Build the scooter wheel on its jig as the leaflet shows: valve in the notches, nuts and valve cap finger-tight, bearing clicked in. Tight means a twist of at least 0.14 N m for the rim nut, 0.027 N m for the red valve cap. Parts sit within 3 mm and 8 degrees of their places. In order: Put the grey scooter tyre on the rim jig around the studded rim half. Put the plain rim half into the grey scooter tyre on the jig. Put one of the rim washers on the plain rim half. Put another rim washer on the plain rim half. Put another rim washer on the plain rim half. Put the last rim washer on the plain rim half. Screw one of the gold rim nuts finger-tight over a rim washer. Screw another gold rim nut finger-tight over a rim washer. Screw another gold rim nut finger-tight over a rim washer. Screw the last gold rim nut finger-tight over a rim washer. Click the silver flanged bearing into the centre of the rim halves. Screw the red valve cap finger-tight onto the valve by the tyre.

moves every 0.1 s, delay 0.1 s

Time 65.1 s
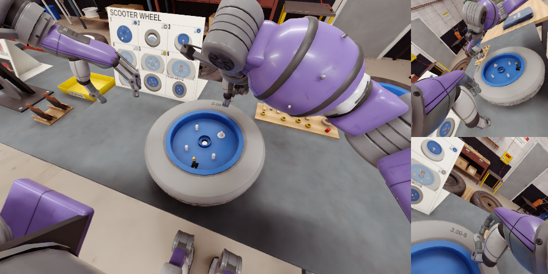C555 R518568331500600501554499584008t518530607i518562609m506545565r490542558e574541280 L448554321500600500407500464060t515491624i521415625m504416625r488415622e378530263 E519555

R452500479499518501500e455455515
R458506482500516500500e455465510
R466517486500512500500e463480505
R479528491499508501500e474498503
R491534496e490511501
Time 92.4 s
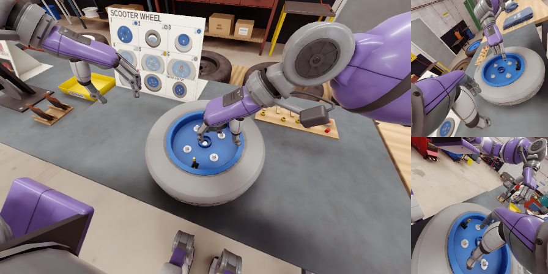C555 R512569298500600500401500511048t515504627i515590625m507543574r490541566e600524264 L448554321500600500407500464060t515491624i521415625m504416625r488415622e378530263 E519555

R546497519500520501500t500501498i500487500e524498470
R547500519500520500500t500507499i500488500e521497471
R548500520501520500500t500511500i500488500e518498472 Le500498500
R548501520501520500500t500511500i500490500e515501474
R547503519500520500500t500511500i500495500e512501477
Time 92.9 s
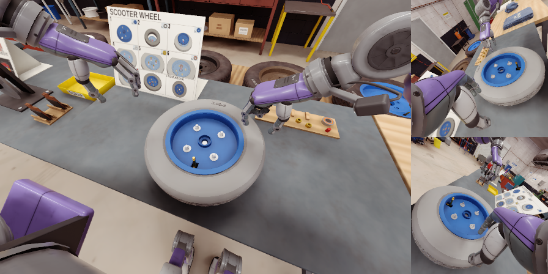C555 R537568309498600501411498546031t515512624i515571626m507543574r490541566e612522249 L448553321500600500407500464060t515491624i521415625m504416625r488415622e378530263 E519555

R546506519500520500500t500510500i500497500e511502478
R546509520501519500500t500510500e508502482
R547512520501519500500t500503500i500494499
R545512519501519500500t501514497i502483495m500500498r500500498
R545513518501519500500t500503500i499500500m500500501r500499500
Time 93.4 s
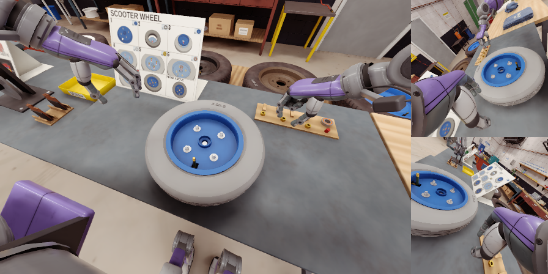C555 R562573319498600502434497575015t515524624i516564625m507543574r490541566e617524238 L448554321500600500407500464060t515491624i521415625m504416625r488415622e378530263 E519555

R546513518501520500500t501511497i501494498m500500499r500500499
R545512518501520500500t499496501i498510502m500500501r500500501
R544512519501519500500i499506501
R543513519501518500500e499501503
R542515518501518499500
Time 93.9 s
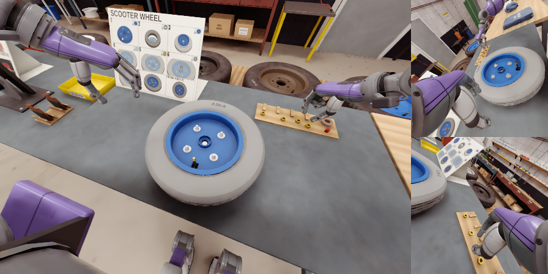C555 R587580329498600504466496594011t515528624i515565625m507543574r490541566e619528234 L448554321500600500407500464060t515491624i521415625m504416625r488415622e378530263 E519555

R530521513501513499500
R517527507500507500500
R507521503500503499500
R502511501
R499503501501500500500
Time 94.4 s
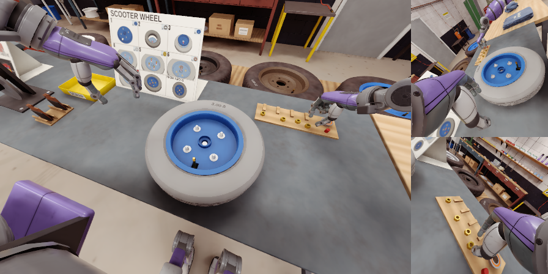C555 R599591334499600504482496598013t515527624i515566625m507543574r490541566e618531236 L448554321500600500407500464060t515491624i521415625m504416625r488415622e378530263 E519555

hold
hold
hold
R500506499
R500512499
R500514499
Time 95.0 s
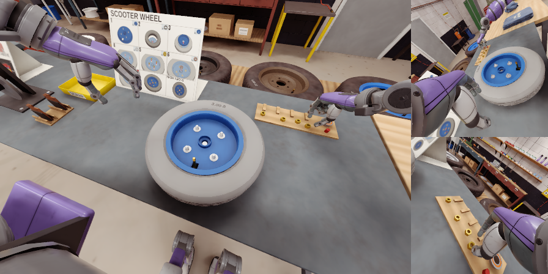C555 R599592334499600505482495598013t515527624i515566625m507543574r490541566e618532237 L448554321500600500407500464060t515491624i521415625m504416625r488415622e378530263 E519555

R499513500
R500510500
R500507500
R500503500
hold
